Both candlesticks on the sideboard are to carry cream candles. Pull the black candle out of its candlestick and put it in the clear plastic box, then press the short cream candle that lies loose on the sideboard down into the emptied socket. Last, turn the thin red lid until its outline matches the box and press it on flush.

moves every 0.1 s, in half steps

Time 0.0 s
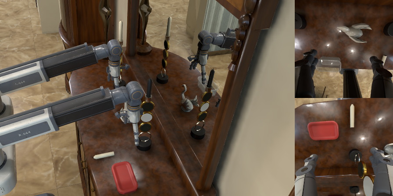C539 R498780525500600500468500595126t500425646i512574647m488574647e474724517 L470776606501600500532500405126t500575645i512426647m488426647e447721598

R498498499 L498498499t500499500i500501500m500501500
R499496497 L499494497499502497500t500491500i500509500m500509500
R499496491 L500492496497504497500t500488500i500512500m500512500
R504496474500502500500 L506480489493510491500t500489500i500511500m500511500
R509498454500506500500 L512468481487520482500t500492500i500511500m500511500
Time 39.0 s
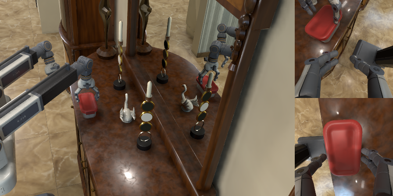C539 R432808615501600500595499531084t500449645i512549647m488550647e418747593 L389802631537582457426498433027t500523646i512478647m488479646e356752635

Rt500504500i500495500m500495500
Rt500504500i500495500m500495500
Rt500496500i500498500m500499500
Rt500500501i500495500m500495500
Rt500504500i500499500m500498500
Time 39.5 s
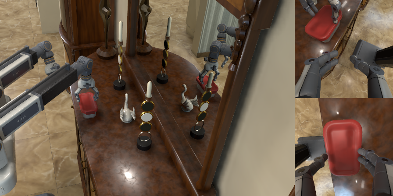C539 R432808615501600500595499531073t500451646i512541647m488542647e418747593 L389802631537582457426498433027t500523646i512478647m488479646e357752635

hold
Rt500501500i500501500m500499500
Rt500504500i500497500m500496500
R499500497t500502500i500501500m500501500
R499504497i500501500m500501500
R499508497
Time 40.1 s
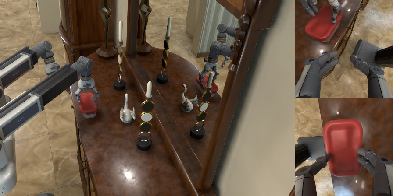C539 R432808615501600500595499531067t500457646i512542647m488541647e418748593 L389802631537582457426498433027t500523646i512478647m488479646e356752635

R499512497
R499514497
R499520497m500501500
R501524498
R501524498t500499500
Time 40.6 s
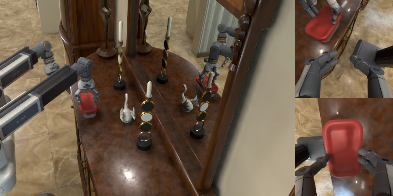C539 R432809614501600501595499531067t500457645i512542646m488542646e418749593 L389802631537582457426499433027t500523646i512478647m488479646e356752635

R501520498
R501516498m500501501
R501506498t500500501
R501490498i500501501
R501480498
R499476497
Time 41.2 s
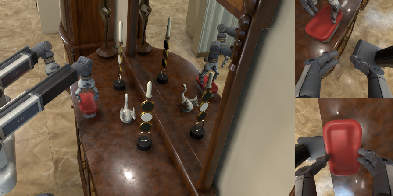C539 R432807615501600500595499531069t500457646i512543647m488543647e418748593 L389802631537582457426498433027t500523646i512478647m488479646e357752635

R499482497i500499500
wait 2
Rm500499500
hold
R499496497t500491500i500509500m500508500
R497492497t500483500i500517500m500517500
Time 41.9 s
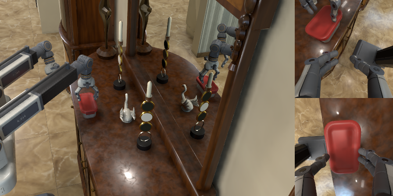C539 R432806614501600500595499531077t500452646i512546647m488546647e418746593 L389802631537582457426498433027t500523646i512478647m488479646e356752635

R495484492t500476500i500524500m500524500
R491474484t500475499i500520500m500520500
R486460475t500484500i500513500m500514500
R480448467i500509499m500509499
R478442462t500499499
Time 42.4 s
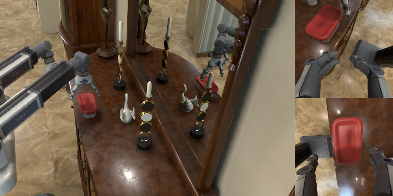C539 R429797609501600500595499531126t500425646i512573647m488573647e416740589 L389802631537582457426498433027t500523646i512478647m488479646e357752635

R475440458
R477442459t500500499
R478448462t500499500
R482458468
R487470478
